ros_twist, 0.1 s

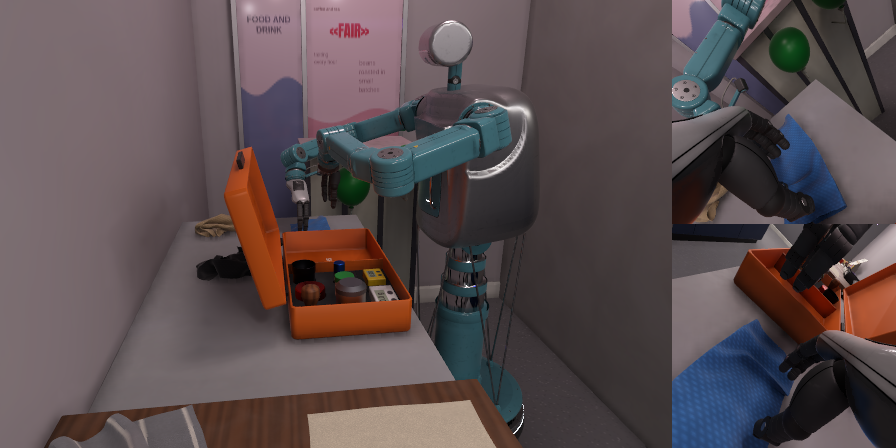R 514 -92 846, 0 0 -100, 1 100 0, 64, tips 15 8 125, 21 87 126, 4 87 125. L 434 -9 942, 0 0 -100, -5 100 0, 62, tips 15 -8 125, 21 -85 126, 4 -85 126. Base. Camera 620 1407 1340, -13 -94 -31, -99 14 0

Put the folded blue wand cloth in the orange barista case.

right_twist: {linear: {x: 0.003, y: -0.020, z: 0.000}, angular: {x: 0.00, y: 0.00, z: 0.00}}
right_gripper: {position: 0.062}
right_thumb: {thumb_x: 0.000, thumb_y: -0.032, thumb_z: -0.010}
right_index: {index_x: 0.000, index_y: 0.031, index_z: 0.001}
right_middle: {middle_x: 0.000, middle_y: -0.013, middle_z: 0.008}
left_twist: {linear: {x: 0.018, y: -0.148, z: -0.075}, angular: {x: 0.01, y: -0.01, z: -0.21}}
left_gripper: {position: 0.062}
left_thumb: {thumb_x: 0.000, thumb_y: 0.000, thumb_z: 0.000}
left_index: {index_x: 0.000, index_y: 0.000, index_z: 0.000}
left_middle: {middle_x: 0.000, middle_y: 0.000, middle_z: 0.000}
cmd_vel: {linear: {x: 0.000, y: 0.000}, angular: {z: 0.00}}
